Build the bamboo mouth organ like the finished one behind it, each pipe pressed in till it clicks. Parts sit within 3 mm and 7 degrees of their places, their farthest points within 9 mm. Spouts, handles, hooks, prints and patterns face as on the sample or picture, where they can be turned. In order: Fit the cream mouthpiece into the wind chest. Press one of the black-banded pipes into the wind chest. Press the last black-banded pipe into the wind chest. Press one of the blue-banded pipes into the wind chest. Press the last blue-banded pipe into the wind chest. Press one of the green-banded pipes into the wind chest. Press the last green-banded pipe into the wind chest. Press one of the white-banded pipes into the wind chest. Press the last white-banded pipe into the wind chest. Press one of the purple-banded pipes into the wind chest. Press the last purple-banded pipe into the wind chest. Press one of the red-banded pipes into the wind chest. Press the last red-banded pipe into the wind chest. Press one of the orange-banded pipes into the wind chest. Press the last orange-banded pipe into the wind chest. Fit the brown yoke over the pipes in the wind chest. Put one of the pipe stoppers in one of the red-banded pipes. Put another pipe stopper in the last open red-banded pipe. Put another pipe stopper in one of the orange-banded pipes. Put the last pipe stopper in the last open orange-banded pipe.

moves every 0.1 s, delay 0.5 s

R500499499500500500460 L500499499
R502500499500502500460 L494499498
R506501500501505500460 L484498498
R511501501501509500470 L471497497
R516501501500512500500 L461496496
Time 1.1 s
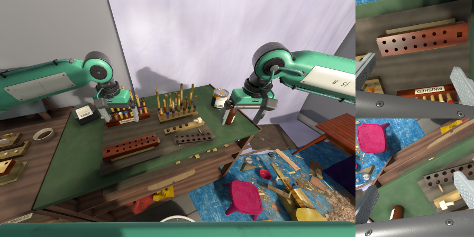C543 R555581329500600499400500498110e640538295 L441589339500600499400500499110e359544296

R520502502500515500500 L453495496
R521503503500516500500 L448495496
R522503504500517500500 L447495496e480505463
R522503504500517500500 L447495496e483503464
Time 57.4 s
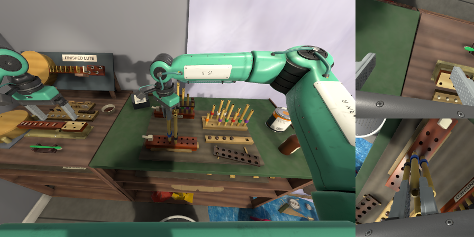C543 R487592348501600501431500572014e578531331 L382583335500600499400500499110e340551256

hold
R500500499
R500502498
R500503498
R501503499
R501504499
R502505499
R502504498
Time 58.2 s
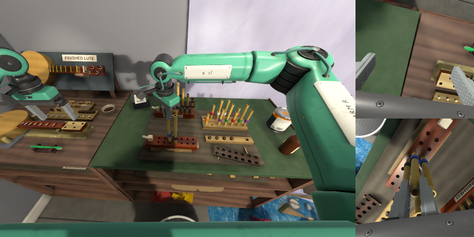C543 R487593347501600501431500572014e578531331 L382583335500600499400500499110e340552256

R501502498
hold
R501499499
hold
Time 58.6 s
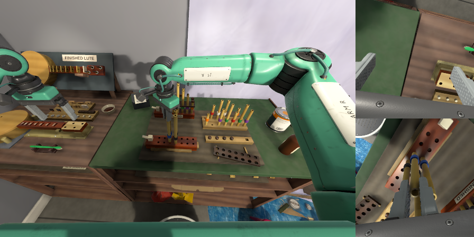C543 R486595347501600501431500572014e578532331 L382583335500600499400500499110e340551256

R501500499
R502503499499500501500
R502506500
R502509500
R501511499
R501515499
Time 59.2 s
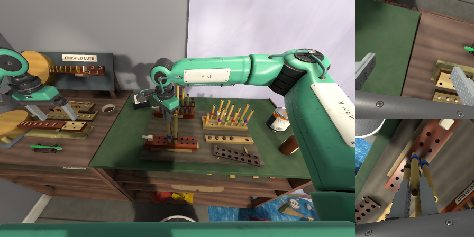C543 R486596347501600501431500572014e578533332 L382583335500600499400500499110e340551256

R502519499
R502520500
R502517500
R502508499
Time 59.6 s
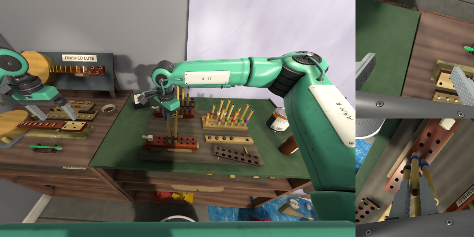C543 R487598348500600500431500572014e578535332 L382583335500600499400500499110e340551256

R502502499
R502501499
R502500498
hold
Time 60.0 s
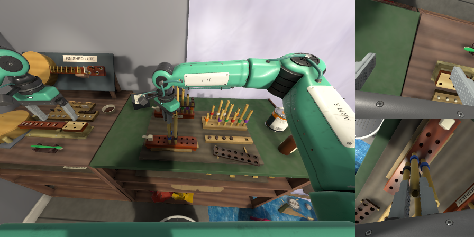C543 R486599349500600501431499573015e578536334 L382583336500600499400500499110e340552257

hold
R501500499500500500513
hold
R501498499
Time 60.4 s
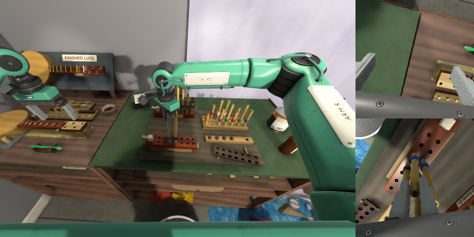C543 R487599348500600500431500572014e579535332 L382583335500600499400500499110e340551256

R501495498
R501488498
R502481499
R503475499
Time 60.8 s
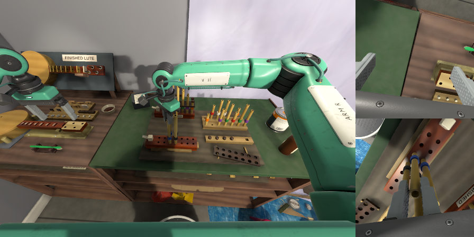C543 R487599348500600500431500572027e579535332 L382583335500600499400500499110e340551256

R505472500
R509474502e505486495
R516478505
R525487509500501500500
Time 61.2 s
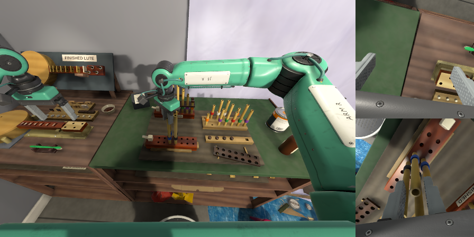C543 R487597347500600500431500572027e579534332 L382583335500600499400500499110e340551255

R534496513500502500500
R542503516500503500500
R547507519500503500500
R549508519500503500500
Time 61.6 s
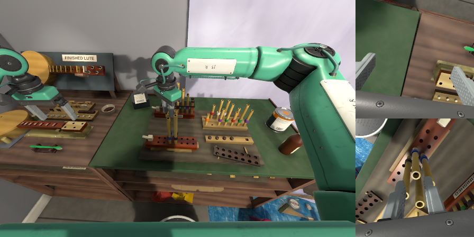C543 R489586348500600500431500572027e581529330 L382583335500600499400500499110e340551256

R550508519500503500500e533508488
R549508519500503500500
R548507520500503500500
R549508520500503499500
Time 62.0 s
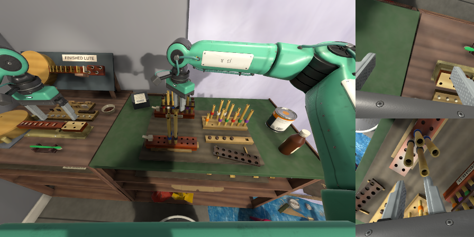C543 R502583354500600500433500574027e592529327 L382583335500600499400500499110e340551256

R549508520501503499500
R549508519501503500500
R549508520500503500500e519506488
R549508520500503500500
